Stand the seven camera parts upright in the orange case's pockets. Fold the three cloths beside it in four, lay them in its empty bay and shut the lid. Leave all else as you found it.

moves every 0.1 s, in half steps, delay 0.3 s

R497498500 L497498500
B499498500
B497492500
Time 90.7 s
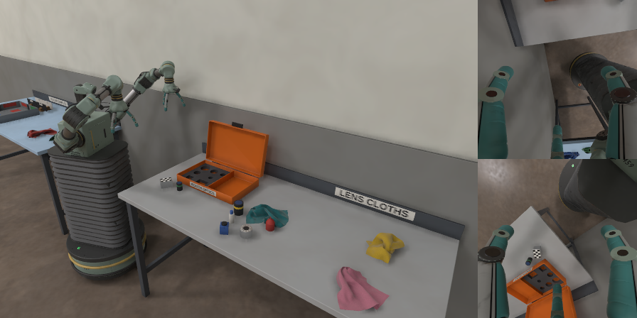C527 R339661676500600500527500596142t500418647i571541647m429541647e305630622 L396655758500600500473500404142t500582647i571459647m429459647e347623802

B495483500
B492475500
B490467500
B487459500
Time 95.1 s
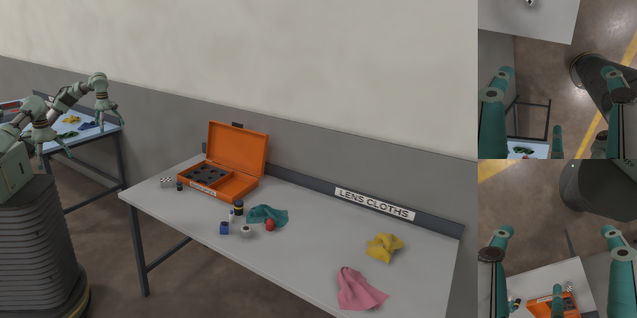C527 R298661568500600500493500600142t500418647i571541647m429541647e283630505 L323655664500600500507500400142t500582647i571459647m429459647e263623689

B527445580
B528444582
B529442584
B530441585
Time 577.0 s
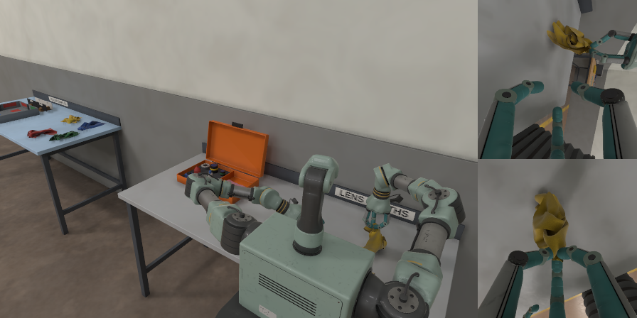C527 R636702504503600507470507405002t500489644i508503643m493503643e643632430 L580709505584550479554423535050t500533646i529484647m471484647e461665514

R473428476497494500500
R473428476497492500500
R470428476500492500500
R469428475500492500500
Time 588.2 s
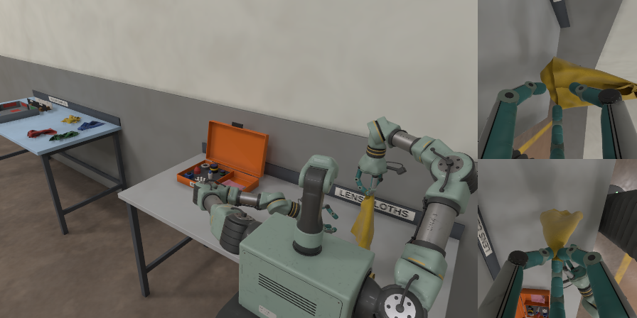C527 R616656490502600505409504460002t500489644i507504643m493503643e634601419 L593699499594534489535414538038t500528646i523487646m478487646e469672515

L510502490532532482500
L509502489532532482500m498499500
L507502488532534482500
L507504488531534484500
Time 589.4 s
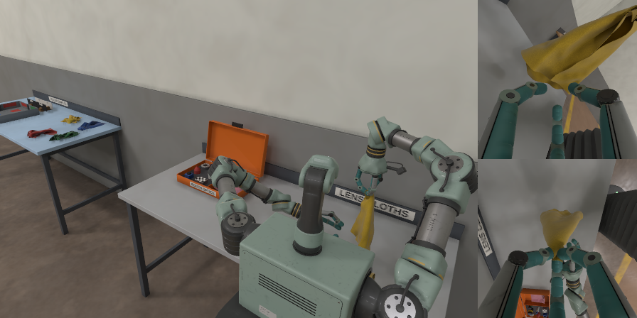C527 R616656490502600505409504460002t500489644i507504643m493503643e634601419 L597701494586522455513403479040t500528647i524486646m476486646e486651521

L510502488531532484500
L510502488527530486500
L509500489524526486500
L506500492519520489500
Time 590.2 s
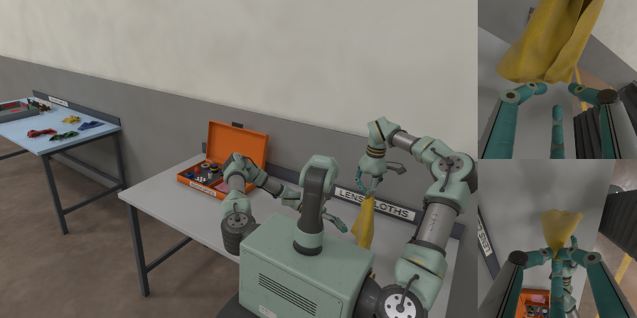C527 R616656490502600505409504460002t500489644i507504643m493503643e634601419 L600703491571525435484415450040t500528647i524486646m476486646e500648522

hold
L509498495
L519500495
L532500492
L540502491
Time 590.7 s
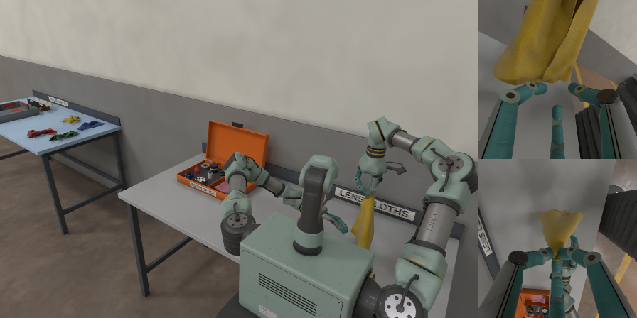C527 R616656490502600505409504460002t500489644i507504643m493503643e634601419 L600703491570526434482416448040t500528647i524486646m476486646e500647522

L542502490
L538502487
L532502482
L527500478
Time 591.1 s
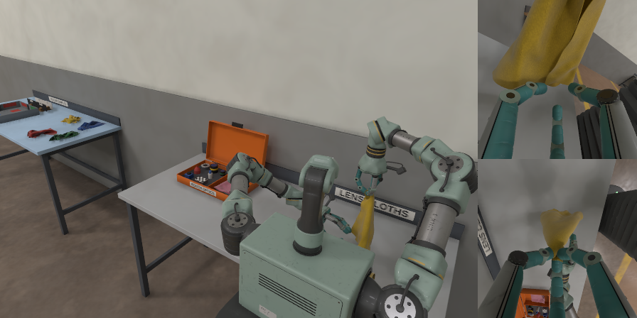C527 R616656490502600505409504460002t500489644i507504643m493503643e634601419 L604703490570526434482416448040t500528647i524486646m476486646e505648522

L520500478
L513498474
L508500473
L504498473
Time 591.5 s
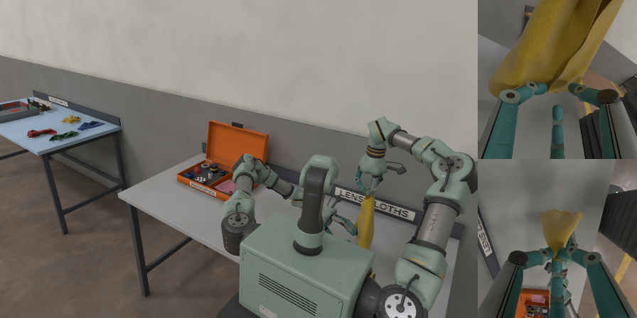C527 R616656490502600505409504460002t500489644i507504643m493503643e634601419 L609704488570526434482416448040t500528647i524486646m476486646e510649522

L501500473
L499498476
L499498482
L499498489
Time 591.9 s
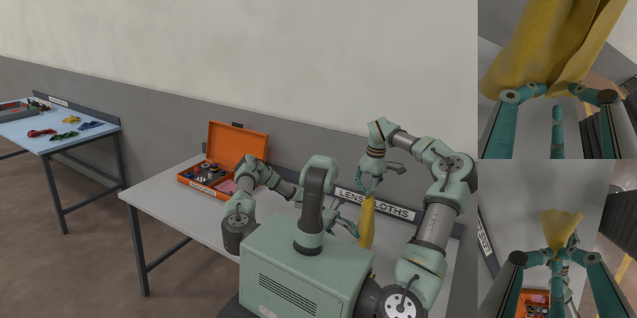C527 R616656490502600505409504460002t500489644i507504643m493503643e634601419 L611704484570526434482416448040t500528647i524486646m476486646e511650522

hold
hold
hold
hold
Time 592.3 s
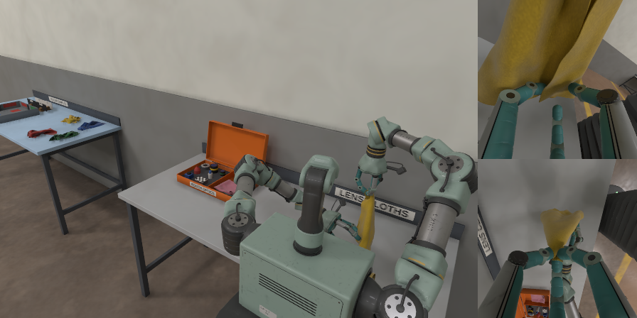C527 R616656490502600505409504460002t500489644i507504643m493503643e634601419 L611704482570526434482416448040t500528647i524486646m476486646e510650522

hold
hold
hold
L501498498t500498499i498501499m502501499
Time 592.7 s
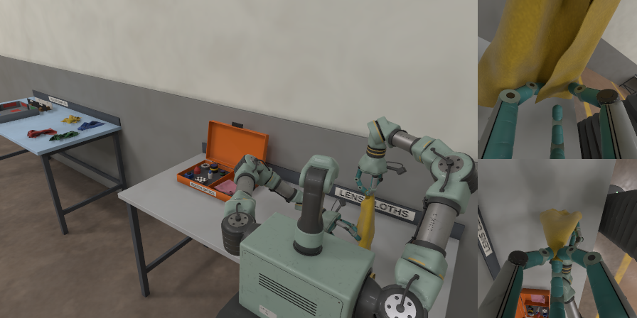C527 R616656490502600505409504460002t500489644i507504643m493503643e634601419 L611704482570526434482416448040t500528647i524486646m476486646e510650522

L504498498t500493498i493504498m507504498
Lt500495500i496502500m504502500
L505498497
L505498497t500497501i498501501m502501501
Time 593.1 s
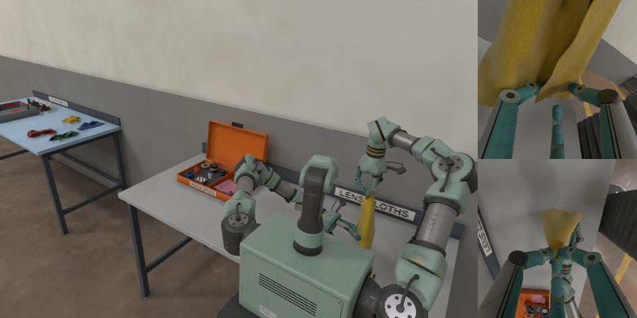C527 R616656490502600505409504460002t500489644i507504643m493503643e634601419 L611704482570526434482416448038t500527646i523487646m476487646e511650522

L507498495t500497499i496502499m504502499
L507498495t500490496i488507495m512507495
L507498495t500485493i481511490m519511490
Lt500486493i483510490m517510490
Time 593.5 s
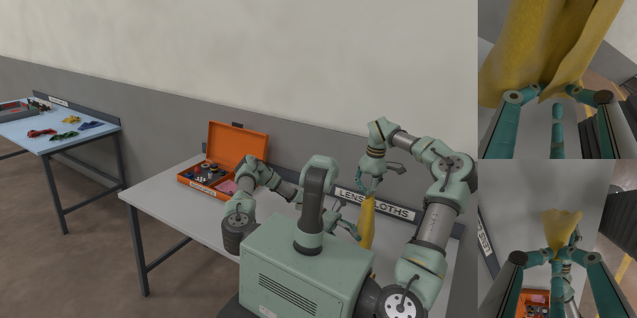C527 R616656490502600505409504460002t500489644i507504643m493503643e634601419 L612704482570526434482416448029t500523647i520489646m480488646e511650522

L507498495t500491496i488507493
Lt500494498i490505495m510504495
L507498495
hold
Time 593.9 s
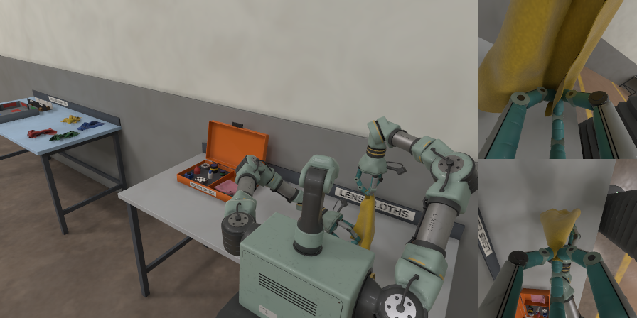C527 R616656490502600505409504460002t500489644i507504643m493503643e634601419 L613704482570526434482416448001t500509641i508497641m492498641e512650521

Lt500494497i489505494m511504494
Lt500493497i488506494
Lm512504494
hold
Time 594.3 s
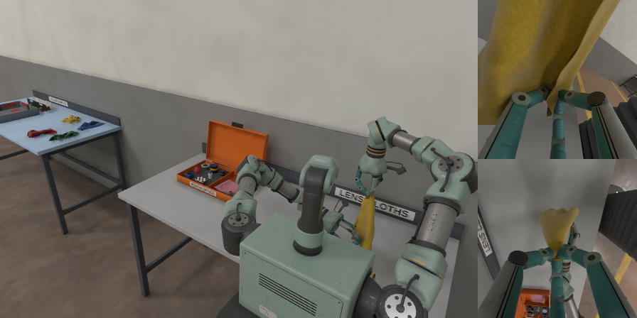C527 R616656490502600505409504460002t500489644i507504643m493503643e634601419 L613705482570526434482416448001t500509642i508497642m492498641e513650521

Lt500492496
Li487506492m513505493
hold
hold
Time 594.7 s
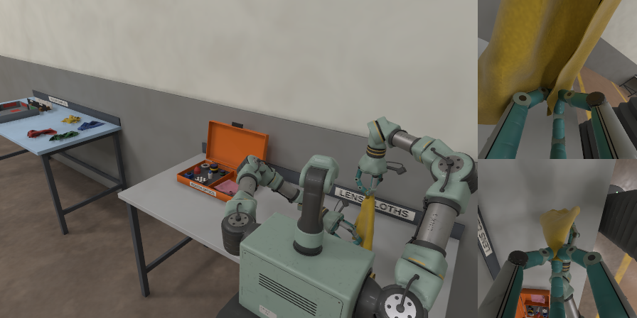C527 R616656490502600505409504460002t500489644i507504643m493503643e634601419 L614705482570526434482416448001t500509643i508497642m492498642e513650521

hold
hold
hold
hold
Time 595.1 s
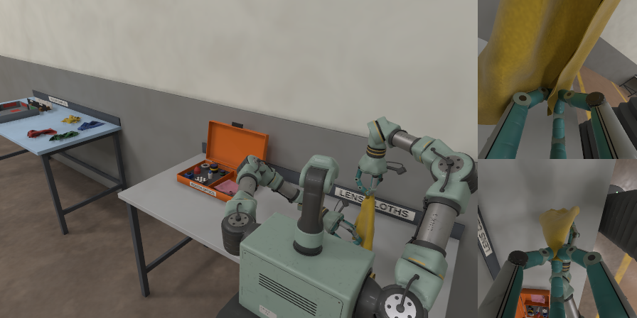C527 R616656490502600505409504460002t500489644i507504643m493503643e634601419 L614705482570526434482416448001t500508643i508497643m492498643e513650521

hold
hold
hold
hold
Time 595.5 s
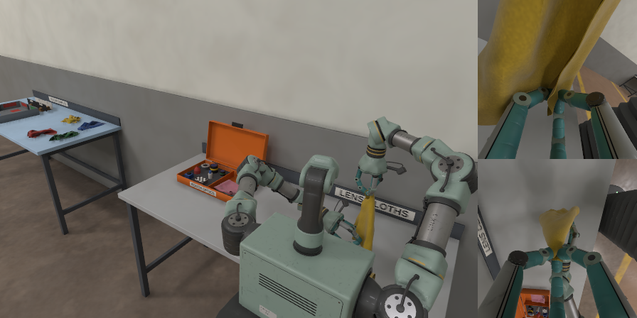C527 R616656490502600505409504460002t500489644i507504643m493503643e634601419 L614705482570526434482416448001t500508643i508497643m492498643e513650521

hold
R500498497 L500496497500498500500
R501500498500502500500 L498494496
R502500501499504502500 L497494495500494500500
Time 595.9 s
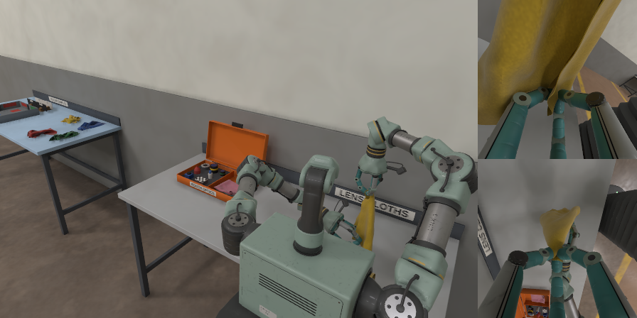C527 R616656490502600505409504460002t500489644i507504643m493503643e634601419 L614705482570526434482416448001t500508643i508497643m492498643e513650521

R503500505499508502500 L495492493500490500500
R504500508500510503500 L493492492501486498500
R505500509502512501500 L493490492500482500500m513505492
R507500513502514501500 L492490491502480501500
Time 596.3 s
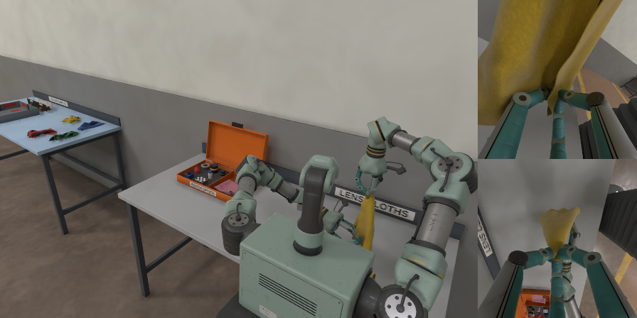C527 R617657491502600504408504461002t500489644i507504643m493503643e633601420 L613704482572526435483416448001t500508643i508497643m492498643e511650522

R509502515499518502500 L490488490503478502500
R510502516499520502500 L488486490505476504500
R512502517499522502500 L485484490505474507500
R513502518500522503500 L483482492505470509500
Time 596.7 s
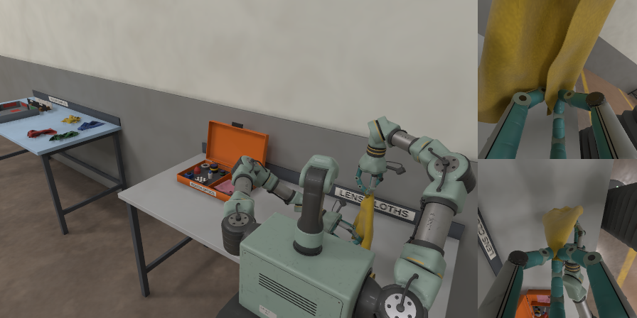C527 R618657493501600504405503468002t500489644i507504643m493503643e632603421 L612703481578526443489416446001t500508643i508497643m492498642e506652522

R515504520500524503500 L482482491506468512500
R517506521499526504500 L480480489507468513500
R519506521499528504500 L479480491508468516500e460532499
R521506519499530504500 L478476493508468519500e471528498
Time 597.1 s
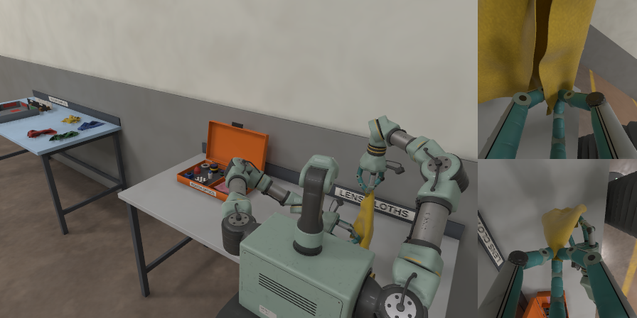C527 R620658497500600504402501480002t500489644i507504643m493503643e630604424 L610701481585531456501418443000t500508643i508497643m492498642e498654522

R521508519500530503500 L477476494508466522500e483512499
R522508517500532503500 L475474496507466523500e494492501
R525508517500532503500 L474472500506466525500e506474502
R527510514498532503500 L475472503504468527500
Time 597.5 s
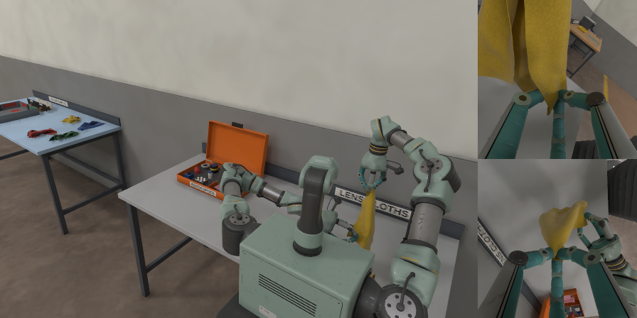C527 R622659500499600503400499493002t500489644i507504643m493503643e629607427 L608698480587539471516420442000t500508643i508497643m492498642e493658522

R526512513498532503500 L473470504505468529500
R527514511499534504500 L474468507505470529500
R527514508499534504500 L475466508503472531500
R525514504499534504500 L476466511502474532500
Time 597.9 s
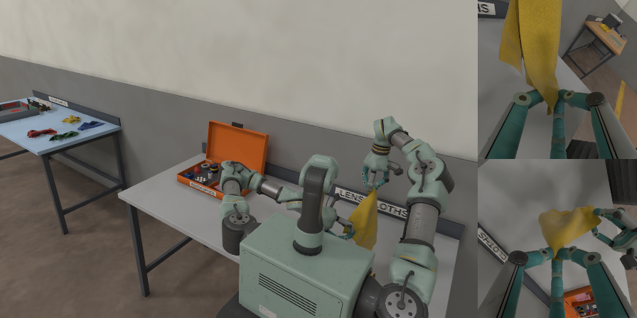C527 R626661504497600502401497512002t500489644i507504643m493503643e627611432 L603694481584553489539426445000t500508643i508497643m492498642e494654522

R523516503499534504500 L477466513501476531500
R523516500499534504500 L478466515501480531500
R521518499499534504500 L478466518499482533500
R521518496498532503500m514493491 L479464519498486532500
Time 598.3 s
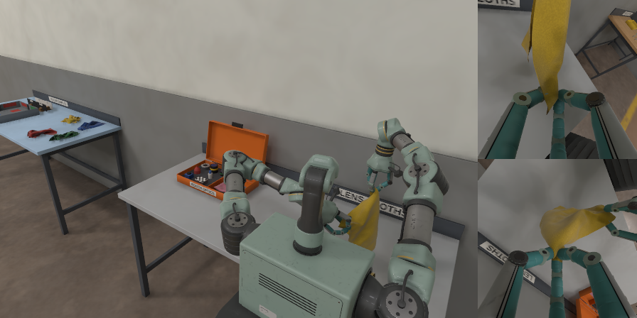C527 R630663506495600502405495530002t500489644i507504643m493503643e627614434 L599690484575566501558435451000t500508643i508497643m492498642e497641521

R519516495498532503500 L481464521498490532500
R518518494500530503500 L484464523498494532500e507438482
R515518491500530503500 L486466524496498530500e511444480
R513516490500528503500 L488466524498498529500
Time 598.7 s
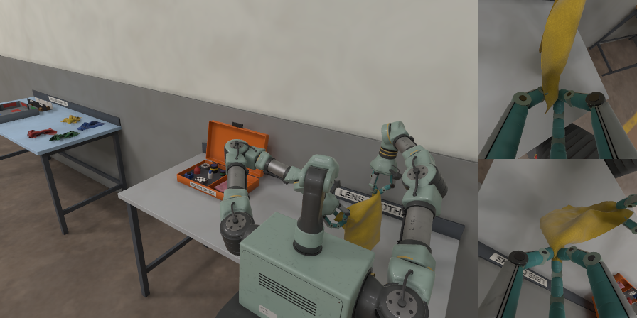C527 R634666506494600502412494547002t500489644i507504643m493503643e627617435 L595685488563578507572446457000t500508643i508497643m492498642e499630519

R512516489499528504500 L490466522496500527500
R509514489499526504500 L491468521497500526500
R507514491499524504500 L494470521497500526500
R506514489499522502500 L495472519500500523500
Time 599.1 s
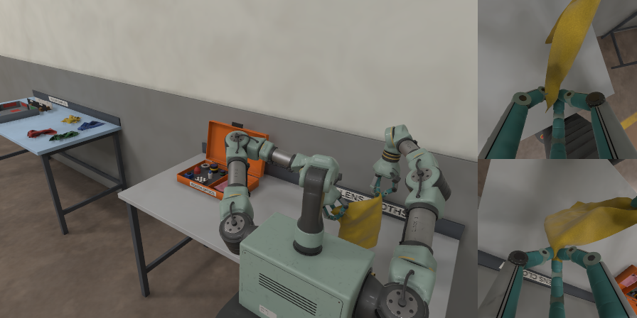C527 R636669506493600503419492558002t500489644i507504643m493503643e630618434 L593681491551586506580456459000t500508643i508497643m492498642e500624517

R504512488499520502500 L496474517498500522500
R503512490499518502500 L498478516498500519500
R503510490500516503500 L499480514498500516500
R500508490500514503500i487492491 L498482512499500514500
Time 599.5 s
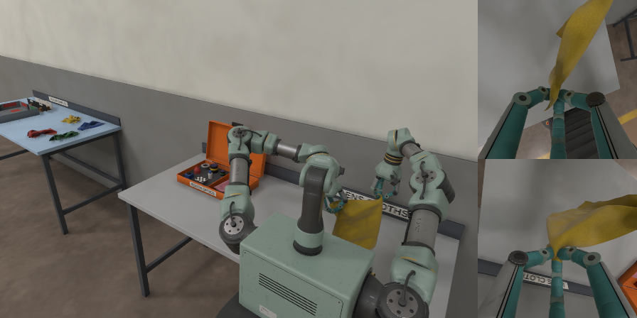C527 R637672505491600503429492570002t500489644i507504643m493503643e633619433 L592677495538592505585467459000t500508643i508497643m492498642e503617514

R499506492500512503500 L498484509498500512500
L499488504500500510500
R499502494500506500500 L500492503
R499500494
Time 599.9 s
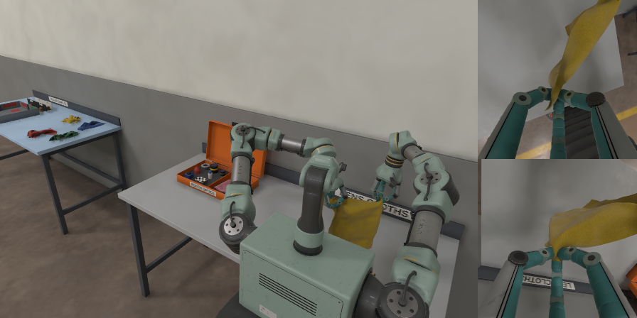C527 R638673504490599504435491575002t500489644i507504643m493503643e635620432 L591674498530595503588474460000t500508643i508497643m492498642e505614512

hold
hold
hold
hold
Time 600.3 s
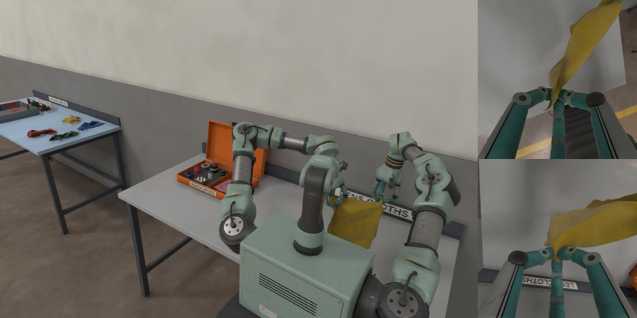C527 R638674504490599504437491577002t500489644i507504643m493503643e635620431 L591674499528596503588476460000t500508643i508497643m492498642e506613512

hold
R498498493
hold
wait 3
R499508494 L500506497
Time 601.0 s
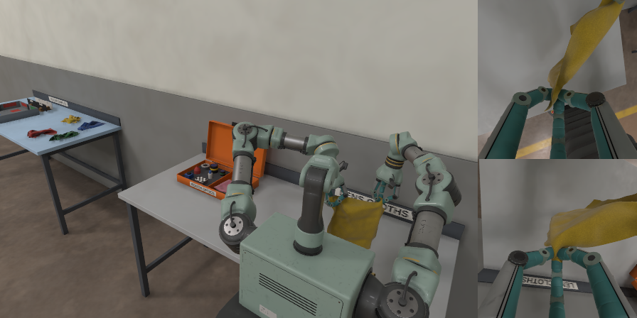C527 R637674504490599504437491577002t500489644i507504643m493503643e635620431 L591674499527596503588476460000t500508643i508497643m492498642e506613512

R499520494 L500514497
R499538494 L498528496
R499550494 L498538496
R499556492 L499544494
R500558487 L502546488
R500554477 L502544478
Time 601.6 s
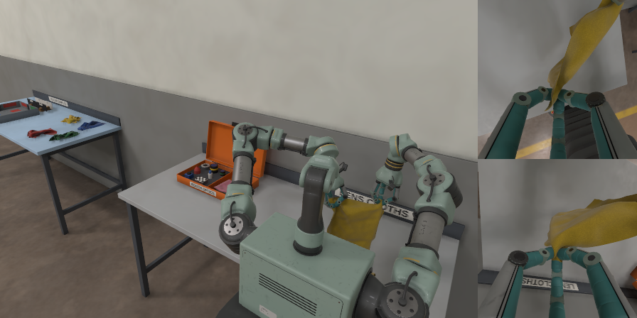C527 R638676504490599504437491577002t500489644i507504643m493503643e637621431 L591676499528596503588476460000t500508643i508497643m492498642e506614512

R502548468 L502540468
R504544460 L503534461
R505540455 L504532457
R505538453 L503530454
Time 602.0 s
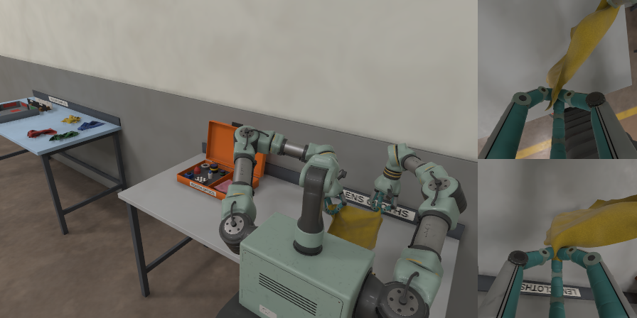C527 R638687502490599504437491577002t500489644i507504643m493503643e642625428 L591684497527596503588476460000t500508643i508497643m492498642e508619514

R505536453e532508469 L505532453
R503536451 L504534450
R503536451499498502500 L504536450
R504536450 L506534448500498500500
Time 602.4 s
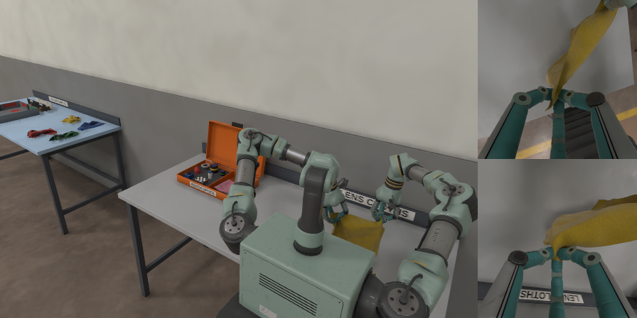C527 R638693496490599504437491577002t500489644i507504643m493503643e649627423 L592689491527596503588476460000t500508643i508497643m492498642e512620515

R506536448 L504536447
R506536448 L505536445
R504536447500498500500 L504536444500498500500e546512493
R503534448 L505534445
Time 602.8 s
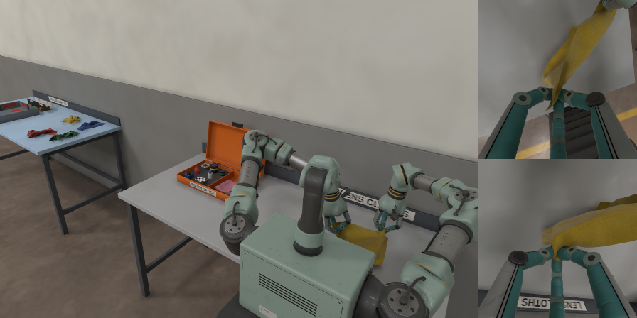C527 R639699489490599503436491576002t500489644i507504643m493503643e654628417 L593695483527596504589476460000t500508643i508497643m492498642e518623514

R503534448 L502534446
R504532450500498500500 L504532447500498500500
R503532451 L503532448
R503530451500498500500 L504530450500498500500
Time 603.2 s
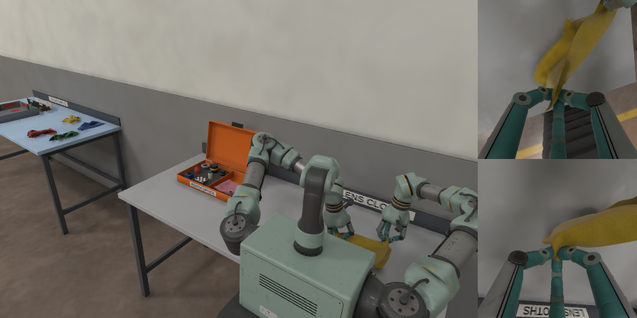C527 R640705481490599503435491576002t500489644i507504643m493503643e659629411 L594701475527596504589476461000t500508643i508497643m492498642e525624513

R503528451500498500500 L503530448
R503528451 L504528447500498500500
R505526453500498500500 L504528447
R503528451500498500500 L504526447500496500500
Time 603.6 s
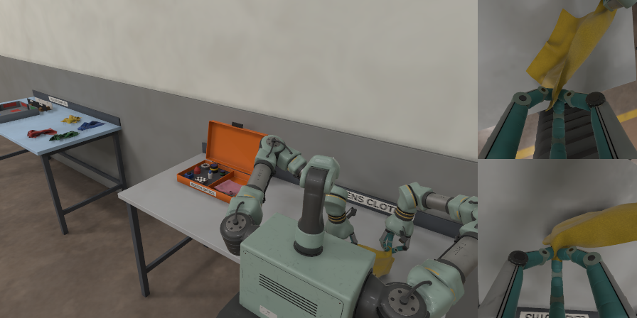C527 R641711474490599503435491575002t500489644i507504643m493503643e663631405 L595706468527596504589477462000t500508643i508497643m492498642e533627511

R502526453 L503526448
R502528453500496500500 L503528448
R503526454 L504528450
R502524458 L502524456500498500500
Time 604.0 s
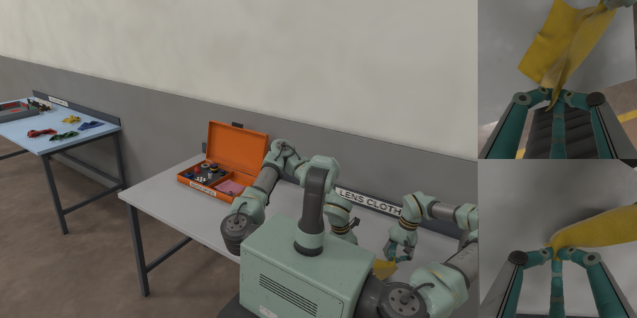C527 R642715467490599503434491575002t500489644i506504643m493503643e666633400 L596711460527596505590477463000t500508643i508497643m492498642e541630508

R502518466 L502518463
R499510476 L499510476
R497504488
hold
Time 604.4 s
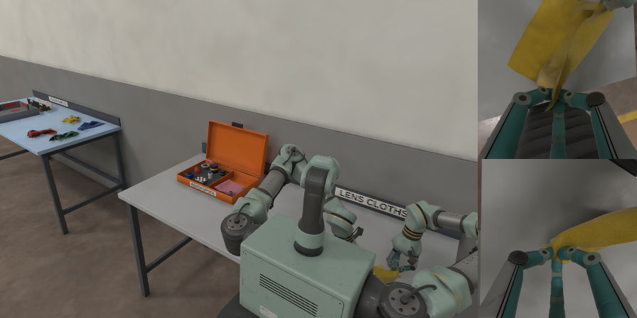C527 R643719460490599503433491574002t500489644i506504643m493503643e668635396 L597715453527596505590477464000t500508643i508497643m492498642e547633506

hold
hold
L498498499
hold
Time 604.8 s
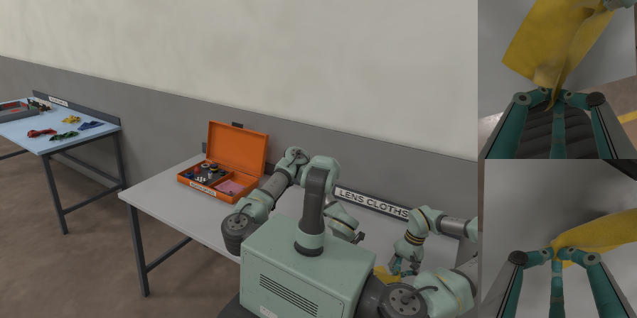C527 R643721458490599503433491574002t500489644i506504643m493503643e669636394 L597717450527596505591477465000t500508643i508497643m492498642e550634504

hold
R496496502 L497498500
R496496505 L496498502
hold
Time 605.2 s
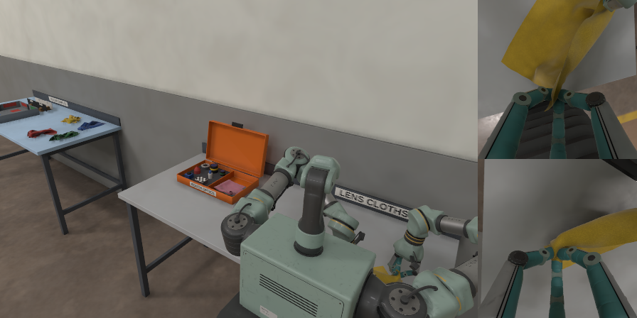C527 R643721458490599503433491574002t500489644i506504643m493503643e669636393 L597717450527596505591477465000t500508643i508497643m492498642e550634504

hold
hold
hold
R498504503498502499500 L495504506498500499500
R497512507 L494512513
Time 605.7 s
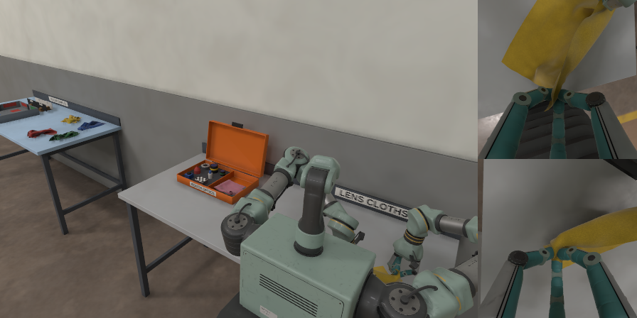C527 R643721458490599503433491574002t500489644i506504643m493503643e669636394 L597717450527596505591477465000t500508643i508497643m492498642e550634504

R496520515497506498500 L493522525496502499500
R497524520495506496500 L492526532493502499500
R495526522495508496500 L493530535493502499500
R496526525494508498500 L491530537493502499500
R494526526494508498500 L493532538494502501500
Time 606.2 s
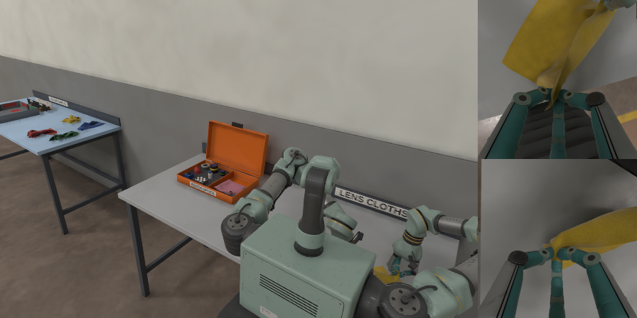C527 R643723460490599502434492575002t500489644i506504643m493503643e668637397 L596719452527596503590476464000t500508643i508497643m492498642e547637507

R494526526494506498500 L493530538494504501500
R494526526495506496500 L493530538494504501500
R494524526495506496500 L493530538493502499500
R494524526497508498500 L494530539493502499500
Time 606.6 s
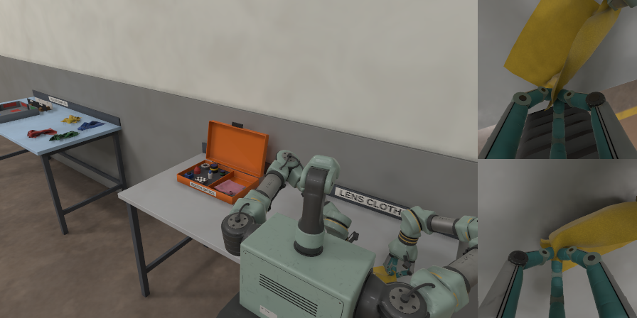C527 R643728464492600499437495578002t500489644i506504643m493503643e666640403 L596724458527596499590475464000t500508643i508497643m492498642e541642512

R494522526497508498500 L494530539493502499500e461522520
R496520525497506498500 L494528536494502501500
R497520523497506498500 L494526533494502501500
R497520520497506498500 L495524529494502501500
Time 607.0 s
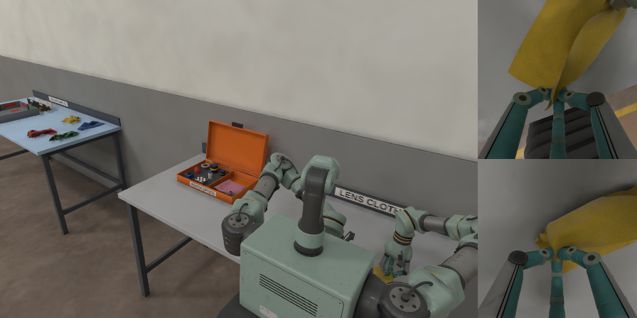C527 R642732468493600497440498580002t500489644i506504643m493503643e664643409 L595729464527596495589474464000t500508643i508497643m492498642e535646515

R497518520497506498500 L495524529
R495518522497506498500 L496524527496502499500
R494518521495506496500 L496522527496502499500
R495516519497506498500 L496522527494502501500
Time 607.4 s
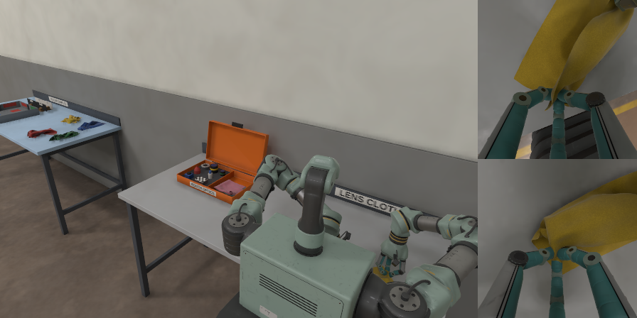C527 R642735472494600495443500582002t500489644i506504643m493503643e661646413 L594734470526596492589473464000t500508643i508497643m492498642e530649517

R496514517497506498500 L496520525494502501500
R498514516 L496520525494502501500
R498512516496504499500 L497516520
R497510513 L497516520497502500500
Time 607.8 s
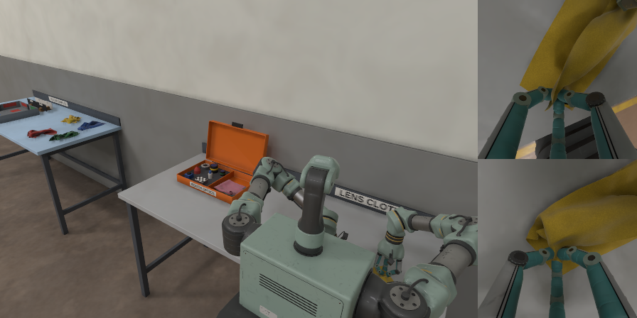C527 R641738475495600493445503584002t500489644i506504643m493503643e658648418 L594737474526596489589472463000t500508643i508497643m492498642e527652518

R497508513 L496512517
L498508512
hold
L500500500
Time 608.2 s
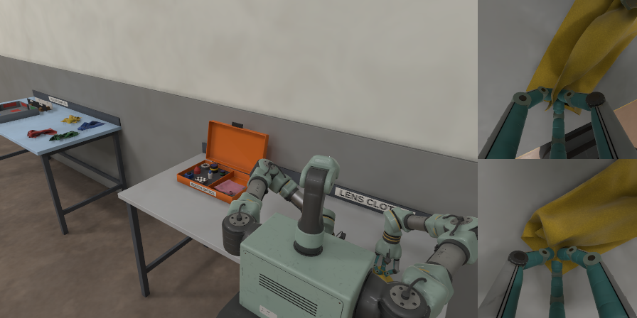C527 R641741477495600491447505585002t500489644i506504643m493503643e657650420 L594740477526596487588471463000t500508643i508497643m492498642e525653519

hold
hold
hold
hold
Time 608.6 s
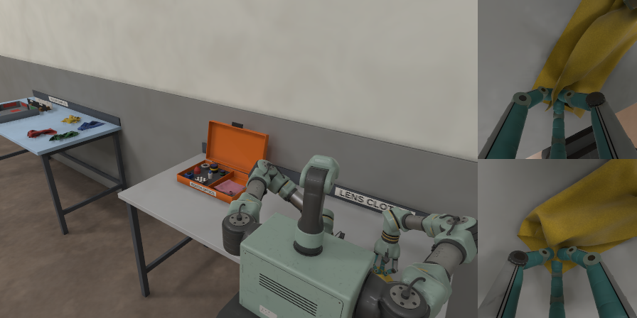C527 R641741479495599491447505585002t500489644i506504643m493503643e656651422 L593741479525596486588471463000t500508643i508497643m492498642e524654519

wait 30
R500502497 L498500499t500492496i487506492m512504493
R498504499 L498504499t500498499i493502497m506501497
R498506499t500507496i492495495m509496495 Lt500511503i507495502m493493503
R500504500t500498500i502501500m498502500 L497502500t500511504i509493504m491492504
R502502501t500487502i515508503m486509503 L496500502t500520503i517489503m482487504
R505502504t500492503i511505504m490507504 L495498503t500507502i508495503m492494503
R505500507t500486502i516509503m484510503 L495494506t500510500i510494501m489494501
